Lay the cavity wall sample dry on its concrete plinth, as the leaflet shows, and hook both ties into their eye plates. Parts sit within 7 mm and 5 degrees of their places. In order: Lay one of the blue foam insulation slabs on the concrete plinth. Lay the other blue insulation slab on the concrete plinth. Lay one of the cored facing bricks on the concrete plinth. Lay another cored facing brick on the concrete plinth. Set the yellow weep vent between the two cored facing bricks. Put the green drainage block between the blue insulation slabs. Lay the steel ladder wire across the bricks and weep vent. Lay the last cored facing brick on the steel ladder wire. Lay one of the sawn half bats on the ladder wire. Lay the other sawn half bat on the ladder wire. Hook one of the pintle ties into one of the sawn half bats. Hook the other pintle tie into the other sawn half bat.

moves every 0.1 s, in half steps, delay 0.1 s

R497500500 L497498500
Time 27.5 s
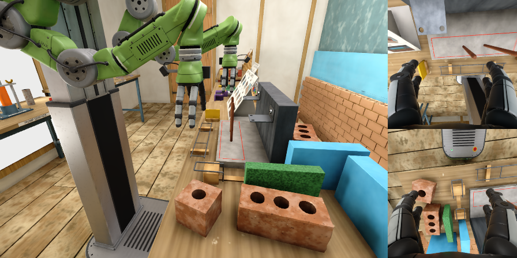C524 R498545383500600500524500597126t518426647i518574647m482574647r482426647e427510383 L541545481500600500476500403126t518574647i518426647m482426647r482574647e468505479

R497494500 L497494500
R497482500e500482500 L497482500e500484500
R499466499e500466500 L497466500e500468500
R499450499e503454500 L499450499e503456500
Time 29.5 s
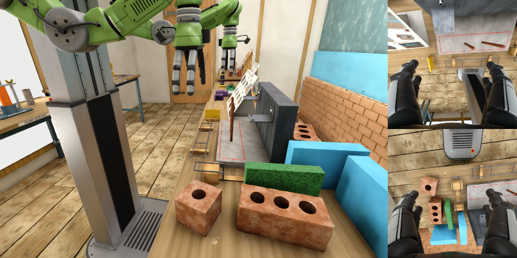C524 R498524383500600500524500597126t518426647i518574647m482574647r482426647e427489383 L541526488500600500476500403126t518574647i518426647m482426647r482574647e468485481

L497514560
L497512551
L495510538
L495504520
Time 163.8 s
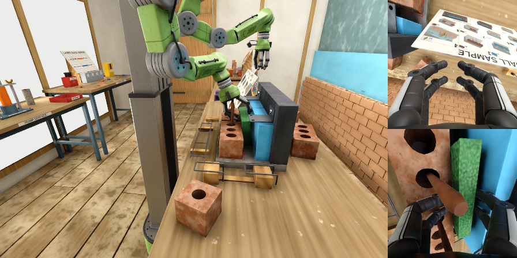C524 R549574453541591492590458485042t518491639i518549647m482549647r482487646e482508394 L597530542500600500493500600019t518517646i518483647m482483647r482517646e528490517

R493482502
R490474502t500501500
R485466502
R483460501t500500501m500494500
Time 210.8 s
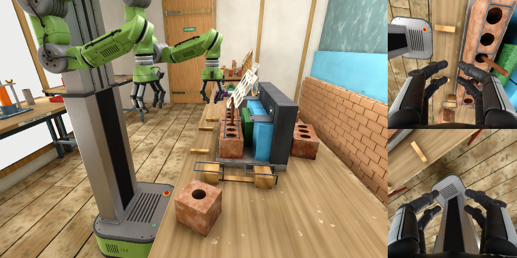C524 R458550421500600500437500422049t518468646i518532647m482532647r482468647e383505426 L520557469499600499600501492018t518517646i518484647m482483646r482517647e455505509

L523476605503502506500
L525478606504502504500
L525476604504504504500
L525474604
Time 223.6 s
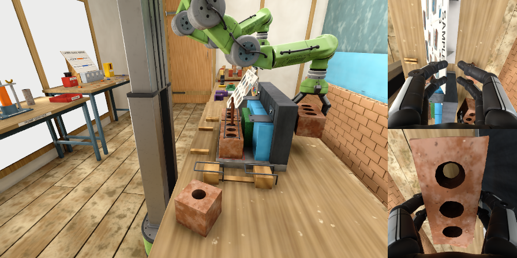C524 R616565436499600502406498535084t518449647i518549647m482549647r482449647e540504422 L595530543500600500600500492018t518517646i518484647m482483646r482517647e525490518

R502376504500494497500
R499342507498492493500
R491346510495492490500t500519499i500466495m500467495r500536495
R481364515494494489500
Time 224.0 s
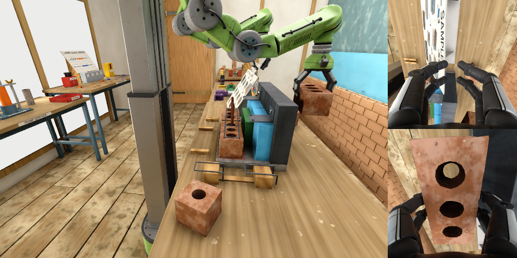C524 R616542437501600501404501529084t518449647i518549647m482549647r482449647e541501423 L596530543500600500600500492018t518517646i518484647m482483646r482517647e525490519

R470388518495494490500
R466402520495496490500
R459416522497498489500
R446432524498500490500
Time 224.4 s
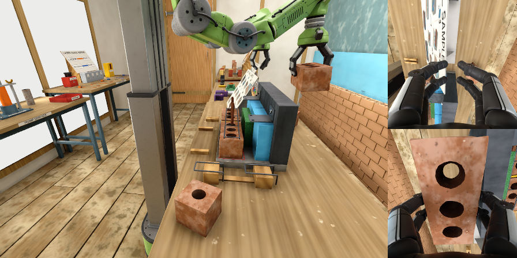C524 R609523440508600497404509526084t518449647i518549647m482549647r482449647e537494425 L596530543500600500600500492018t518517646i518484647m482483646r482517647e525490519

R435442527501500490500
R419452529502502491500t500520499m500466495r500537495
R404460534504502493500
R394472533504502496500
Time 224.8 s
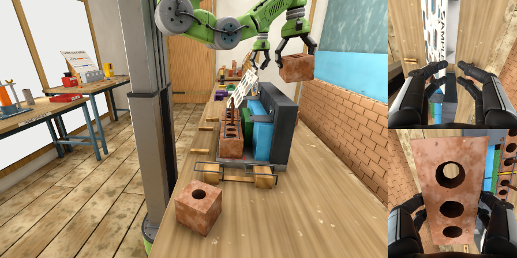C524 R595516446514599497405515527084t518449647i518549647m482549647r482449647e524491425 L596530543500600500600500492018t518517646i518484647m482483646r482517647e525490519

R392482532504500496500e408486479 Le503502500
R392494526504498501500i500464494m500465494r500538494e414494476
R392502523503496506500e427500474
R396514519502494510500e434504472
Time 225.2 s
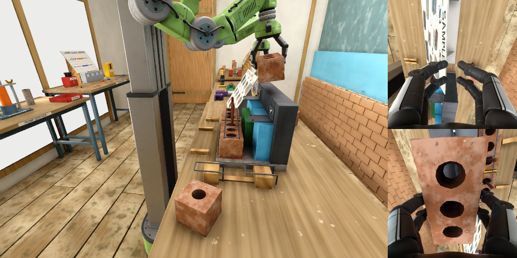C524 R572517452515599500405515527084t518449647i518549647m482549647r482450647e504491421 L595530543500600500600500492018t518517646i518484647m482483646r482517647e526490519

R397520515501492511500e436502466
R401528510501490514500e443502464
R410534507501490514500e450502466
R428534505499490513500e462502471
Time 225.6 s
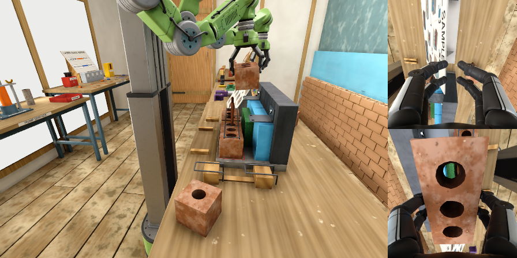C524 R552525454507600500402507521084t518449647i518549647m482549647r482450647e491494414 L596530543500600500600500492018t518517646i518484647m482483646r482517647e526490519

R446534502499492510500e472496477
R466528502500496506500
R482520502502498504500
R493504502
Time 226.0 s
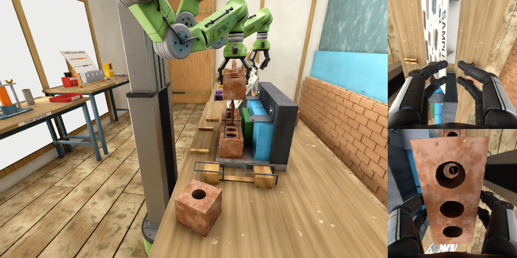C524 R542535454501600500401501517084t518449647i518549647m482549647r482449647e485496409 L595530543500600500600500492018t518517646i518484647m482483646r482517647e526491519

hold
R497486500
hold
hold
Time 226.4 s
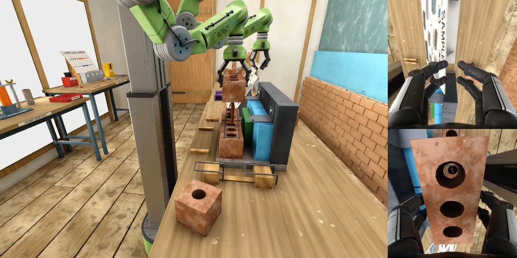C524 R541536455500600500401500516084t518449647i518549647m482549647r482449647e484498408 L596530543500600500600500492018t518517646i518484647m482483646r482517647e526491519

hold
R499500499499500499500
R499516499
R499532499
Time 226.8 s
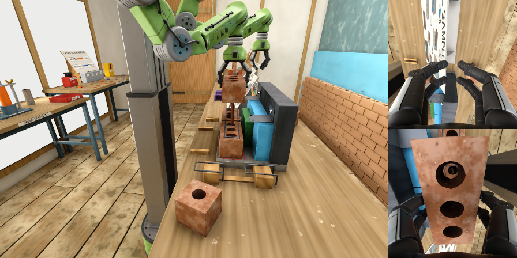C524 R542538454500600500401500516084t518449647i518549647m482549647r482449647e484498408 L595530543500600500600500492018t518517646i518484647m482483646r482517647e526491519

R499540499499500499500
R496548499
R496552499
R496552499
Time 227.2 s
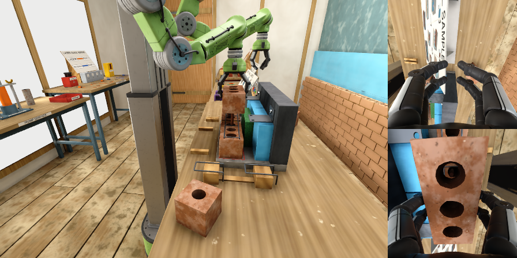C524 R542550454500600499401500516084t518449647i518549647m482549647r482449647e484504408 L596530543500600500600500492018t518517646i518484647m482483646r482517647e526491519

R497546500
R497532500
R497520500
R496510499
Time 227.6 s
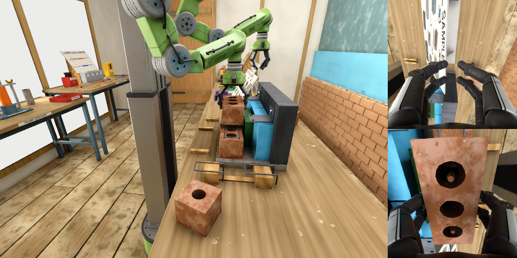C524 R542561454500600499401500516084t518449647i518549647m482549647r482449647e482509407 L595530543500600500600500492018t518517646i518484647m482483646r482517647e526491519

R496504499
hold
R497492500
hold
hold
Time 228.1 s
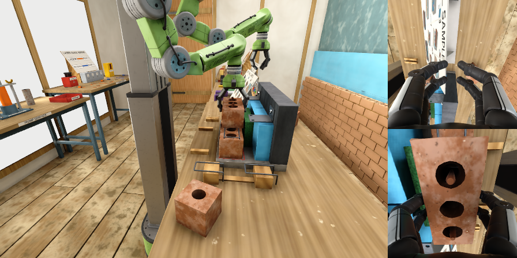C524 R542564454500600499401500516084t518449647i518549647m482549647r482449647e482510407 L595530543500600500600500492018t518517646i518484647m482483646r482517647e526491519

R497504500t500514500i500473497m500473497r500529497
Rt500505500i500491500m500491500r500510500
R496502499t500499500i500501500m500501500r500499500
Rt500499500i500501500m500501500r500499500
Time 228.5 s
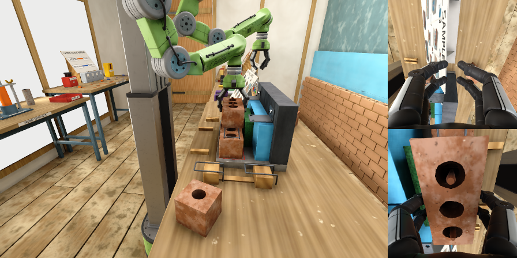C524 R542564455500600500401500516086t518448647i518550647m482550647r482449647e482510407 L595530543500600500600500492018t518517646i518484647m482483646r482517647e526491519

Rt500499500i500502500m500502500r500499500
Rt500498500i500502500m500502500r500498500
Rt500494500i500506500m500506500r500495500
Rt500493500i500507500m500507500r500492500
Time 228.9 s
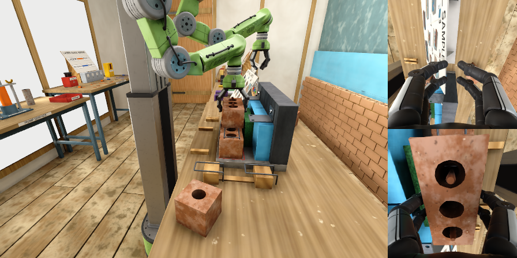C524 R542564455500600499401501516091t518446647i518552647m482552647r482446647e482510407 L595530543500600500600500492018t518517646i518484647m482483646r482517647e526491519

Rt500495500r500495500
hold
Rt500500499
hold
R499496499i500501500
R499486499
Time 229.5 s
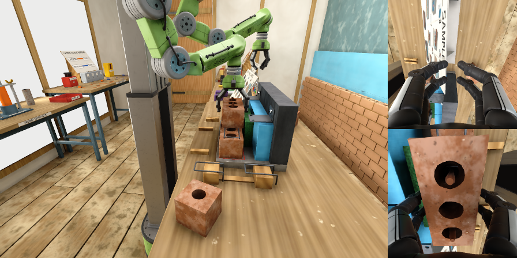C524 R542564455500600499401501516103t518440647i518558647m482559647r482440647e482510407 L595530543500600500600500492018t518517646i518484647m482483646r482517647e526491519

R499476499
R497464500
R496456499
R497454500
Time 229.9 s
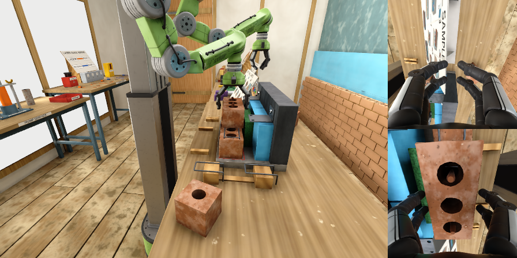C524 R542560454501600499401501516103t518440646i518559647m482559647r482440647e482509407 L595530543500600500600500492018t518517646i518484647m482483646r482517647e526491519

R499460499
R499476499
hold
R497498500
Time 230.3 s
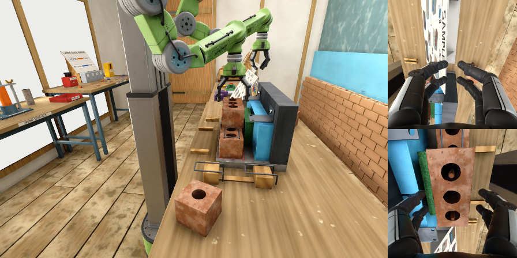C524 R542552454501600499401501516103t518440646i518559647m482559647r482440647e483506407 L595530543500600500600500492018t518517646i518484647m482483646r482517647e526491519

hold
hold
hold
R500482497 L509492487500494500500t500506500i500494500m500495500r500506500
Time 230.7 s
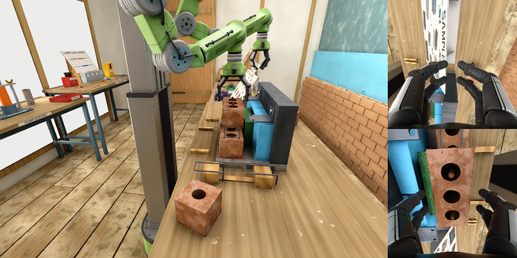C524 R542552454500600499401501516103t518440646i518559647m482559647r482440647e483506408 L595530543500600500600500492018t518517646i518484647m482483646r482517647e526491519

R503464494 L523486475501486501500t500511500i500488500m500489500r500511500
R509450487500498497500 L539484463501478501500t500516500i500483500m500484500r500516500
R517442478501496496500 L553486454502474504500t500517500i500482500m500482500r500518500
R531440466500494494500 L563496449502470504500t500518500i500481500m500481500r500519500
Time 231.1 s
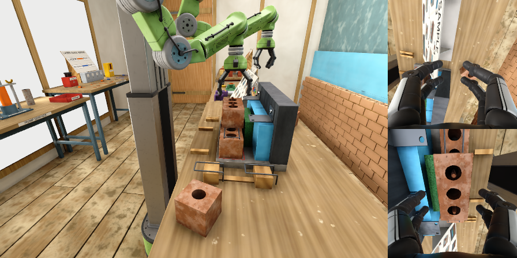C524 R543544453502600499401502515103t518440646i518559647m482559647r482440647e483504408 L602528537499600501600501504044t518530647i518471647m482471647r482529647e530488518

R545444454497494494500 L568510446502468504500t500518500i500481500m500481500r500519500
R558454439495496493500 L568532446500468503500t500518500i500481500m500481500r500519500
R566462430493496493500 L564550445501468501500t500518500i500481500m500481500r500519500
R569472425491496495500 L555570442501468499500i500486500m500486500r500514500
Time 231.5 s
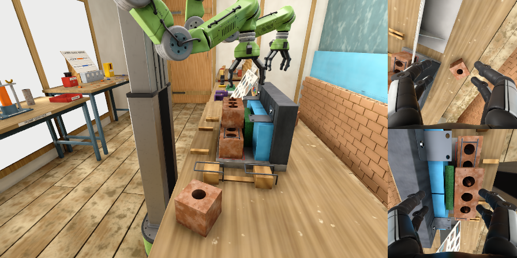C524 R554533442506600498401506512103t518440646i518559647m482559647r482440647e485497411 L616532526494600501596506526089t518553647i518448647m482448647r482551647e543484517

R569478422493496496500 L545580441500468497500t500507499i500492499r500509499
R568484419493498496500 L535588440500466494500
R570486417493498499500 L528592442501464493500t500502500
R571486416493498502500 L521596444502462491500i500499500
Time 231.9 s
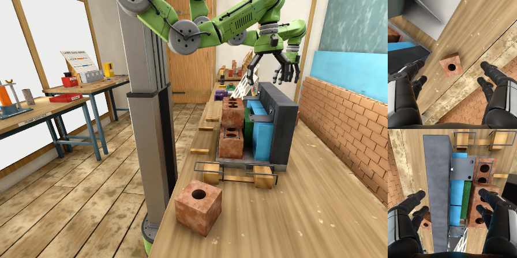C524 R569529426508600494401508509103t518440646i518559647m482559647r482440647e492493414 L626549514494600501587505549109t518562646i518438647m482438647r482563647e552488513

R570488415494500503500 L515594448501464490500
R565490411497502506500 L509588457500468492500t500499500
R559490408499502507500 L506578467500476492500t500499500
R549492407502502507500 L502564480500484494500
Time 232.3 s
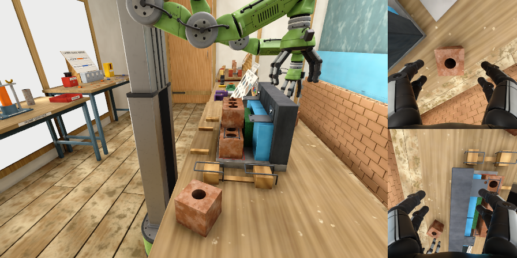C524 R584527407503600492400504509103t518440646i518559647m482559647r482440647e506489414 L630568504498600501572501569110t518563647i518437647m482438647r482563646e554493509

R535496408502504507500 L498548490498492496500
R517498410503506506500 L497526497
R497500414504506504500 L497508500500500497500
R473504416503504503500
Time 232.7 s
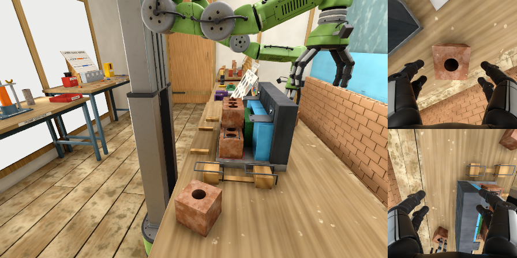C524 R590526388497600495401497512103t518440646i518559647m482559647r482440647e518484408 L630577502500600500569500573110t518563647i518437647m482438647r482563646e555496508

R454506414503504500500 L494498500
R438508417503504497500
R431508421503504497500
R432510430503502497500
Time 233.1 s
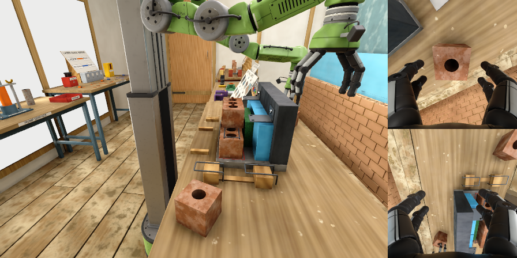C524 R580528370497600498401498515103t518440646i518559647m482559647r482440647e515484403 L630577502500600500569500573110t518563647i518437647m482438647r482563646e555496508

R439510442503502497500
R448508456500502497500e477514495 Le503496500
R460504469e486516498 Le503494500
R477502484500500500500
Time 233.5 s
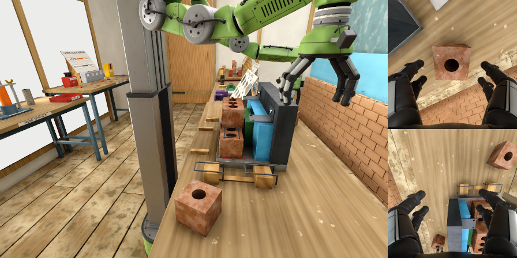C524 R568530358500600500401500516103t518440646i518559647m482559647r482440647e508487402 L630577502500600500569500573110t518563647i518437647m482438647r482563646e555495508

hold
hold
hold
hold
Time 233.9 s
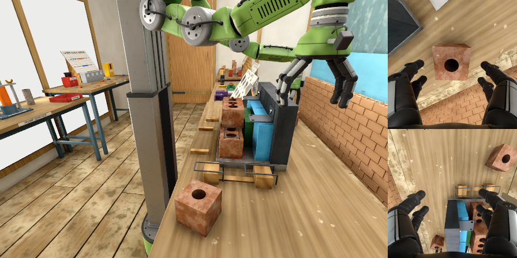C524 R567530357500600500401500516103t518440646i518559647m482559647r482440647e507487402 L630577502500600500569500573110t518563647i518437647m482438647r482563646e555495508

hold
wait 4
L497514500
L496530499
L496538499
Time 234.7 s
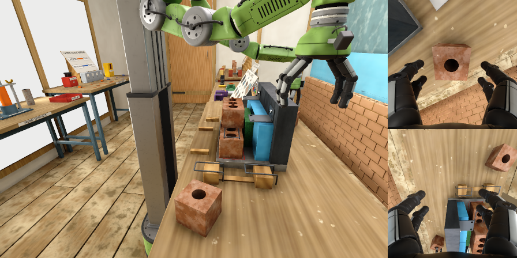C524 R567530357500600500401500516103t518440646i518559647m482559647r482440647e507487402 L630578502500600500569500573110t518563647i518437647m482438647r482563646e555496508

L497538500
L497532500500500500500
R497498503 L497524500
L497512500
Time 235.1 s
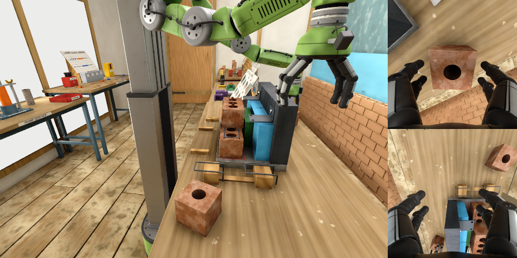C524 R567530357500600500401500516103t518440646i518559647m482559647r482440647e507487402 L630586502499600500569500573110t518563647i518437647m482438647r482563646e557497507

hold
hold
L499498501
Lt500497500i500502500m500502500r500497500
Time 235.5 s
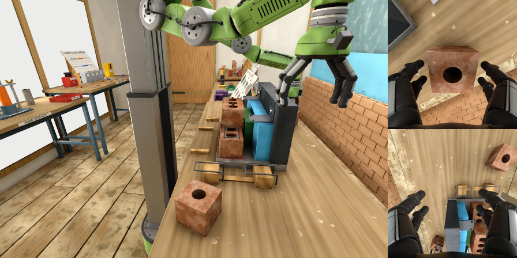C524 R567530357500600500401500516103t518440646i518559647m482559647r482440647e507487402 L629588502500600500569500573110t518563647i518437647m482438647r482563646e558497507

Lt500492500i500508500m500507500r500491500
Lt500488500i500512500m500511500r500487500
Li500512500m500511500r500487500
Lt500494500i500505500m500509500r500494500
Lt500501500i500505500m500504500r500499500
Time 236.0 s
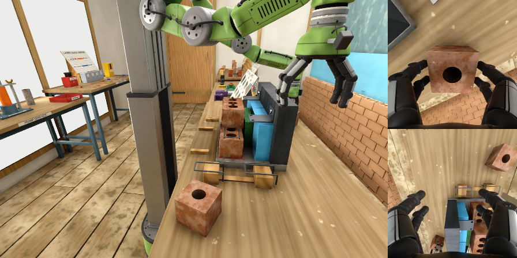C524 R567530357500600500401499516103t518440646i518559647m482559647r482440647e507487402 L630588502500600500569500573089t518552647i518447647m482447647r482552646e558497507

Li500508500m500507500r500491500
Lt500491501i500523499m500522499r500476499
Lt500480500i500536495m500536495r500462495
Lt500478499i500539494m500538494r500459493
L499496501t500480499i500537494m500536494
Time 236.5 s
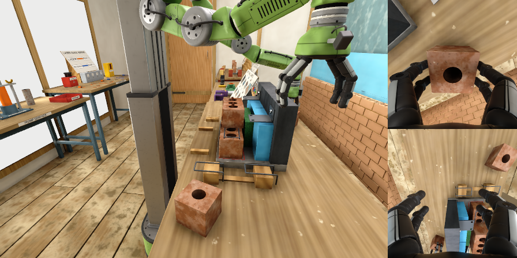C524 R567530357500600500401500516103t518440646i518559647m482559647r482440647e507487402 L629588502500600501569500573084t518551647i518451647m482451647r482551646e558497507

L499484501t500482499i500534495m500534495r500463495
L499468499t500484500i500532496m500531496r500465496
L500444492500502497500t500486500i500528497m500528497r500468497
L496422483500506494500t500487500i500526497m500525497r500470497
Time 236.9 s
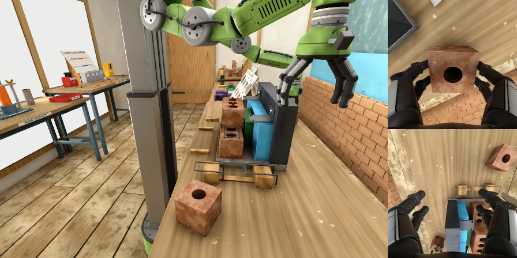C524 R568530358499600500401499516103t518440646i518559647m482559647r482440647e507487402 L629585501499600501569500573084t518551647i518451647m482451647r482551646e557497507

L489400474501510493500t500488500i500524498m500523498r500472498
L484388464501512490500t500489500i500522498m500522498r500473498
L484384455502514489500m500521498
L484386453504516490500t500490500i500521498r500474498
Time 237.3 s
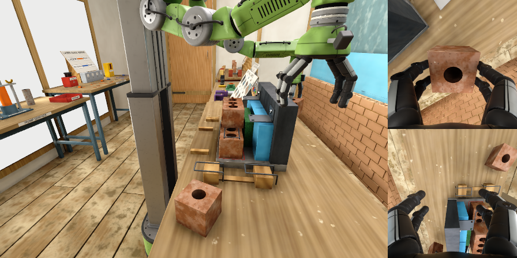C524 R567530358499600500401499516103t518440646i518559647m482559647r482440647e507487402 L627566496506600501574495567085t518552647i518451647m482451647r482552647e548496506

L486386450502518491500
L486388450501518490500
L486390450502516489500
L486390450502516489500
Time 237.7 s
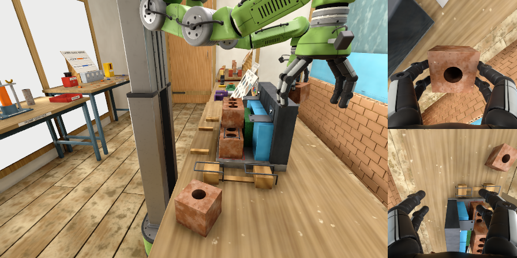C524 R567530357499600500401499516103t518440646i518559647m482559647r482440647e507487402 L625544485514599502581487558085t518552647i518451647m482451647r482552647e542492503

L485394451502516491500
L485400457502516491500
L483416468501514493500
L478430480503514494500
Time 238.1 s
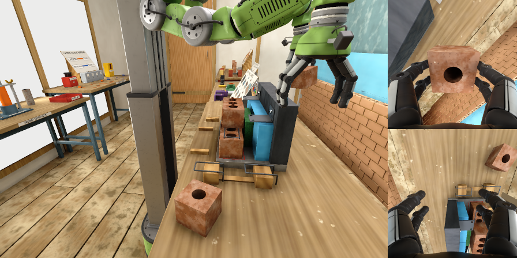C524 R567530357499600500401499516103t518440646i518559647m482559647r482440647e507487402 L622525476521598503586480548085t518552647i518451647m482451647r482551647e539486500

L471444493501514496500
L462454503501514496500
L447464517501514496500
R496498502 L433470526503516494500
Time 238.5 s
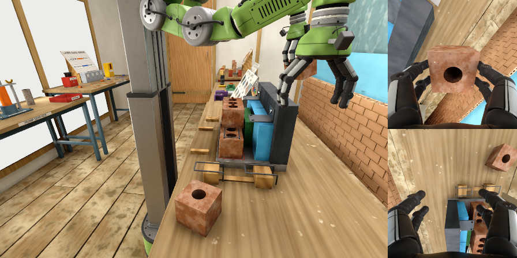C524 R567530357499600500401499516103t518440646i518559647m482559647r482440647e507487402 L616516474524597502589477539085t518552647i518451647m482451647r482551647e535483500

L417478538505518494500
L404482545505520494500
L396490552505522494500
L395494553507522495500
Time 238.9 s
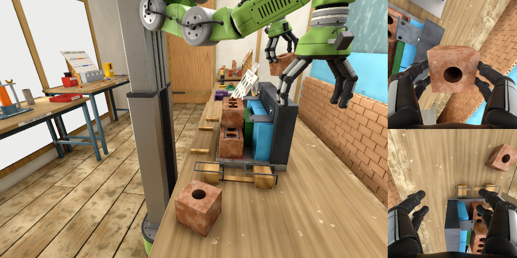C524 R567530357499600500401499516103t518440646i518559647m482559647r482440647e507487402 L599512482529596501593472525085t518552647i518451647m482451647r482551647e519486506

L395500553508522497500
L396504552507520498500
L396510552507520501500
L395514550507520501500i500522499r500473498
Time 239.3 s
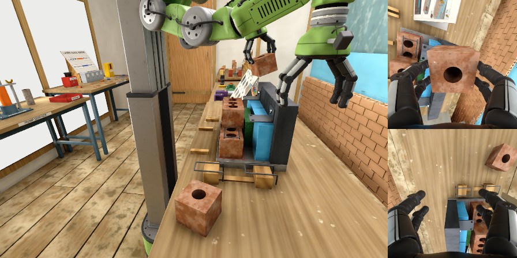C524 R567530357499600500401499516103t518440646i518559647m482559647r482440647e508487402 L577514493532595501594468509085t518552647i518451647m482451647r482551647e496490515

L399520546507520504500
L404526540507518507500
L418532528506516511500t500489500i500524498m500523498
L431536516503514514500i500525498m500524498r500472497
